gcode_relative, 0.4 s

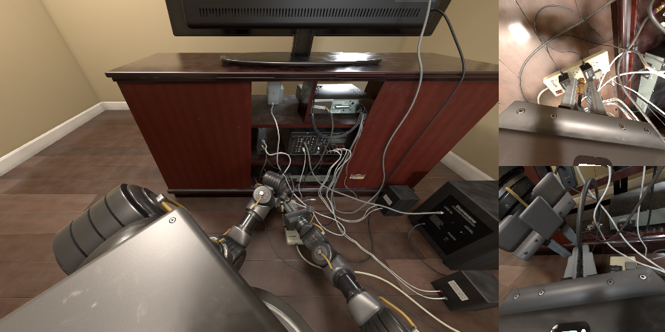R 570 268 110, 42 89 -19, 90 -44 -8, 6. L 569 308 90, 32 -1 -95, 93 19 32, 20. Head 45 41. Camera 110 59 770, 53 53 -66, 70 -71 0

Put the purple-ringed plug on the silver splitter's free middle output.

T1 G91 G1 X0.0 Y0.0 Z0.0 A0.0 B0.0 C0.0 S0.0
T2 G91 G1 X-0.2 Y-0.6 Z-1.3 A-0.8 B-2.8 C4.0 S20.1
